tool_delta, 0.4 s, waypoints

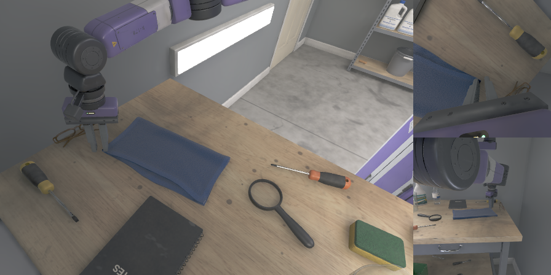R -253 477 401, -9 99 -7, -97 -11 -24, 16. Camera 499, 6 72 69, 100 -8 0

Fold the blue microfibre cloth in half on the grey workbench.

R500499481499500497500
